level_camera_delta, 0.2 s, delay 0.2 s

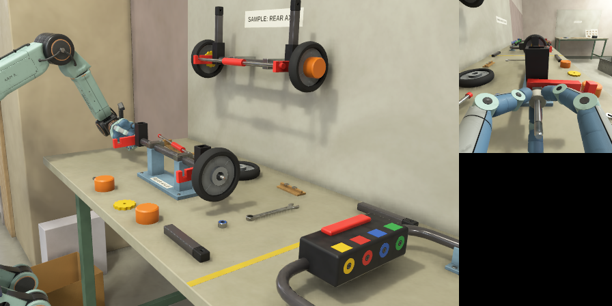R -313 321 1405, 59 1 -81, -70 50 -50, 15, tips 0 -13 146, 15 8 146, -14 8 146. Base. Camera 422, 1 25 97, 100 -2 0

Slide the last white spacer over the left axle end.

R508500489500500500485t500507497i489494495m511495495 B500500500
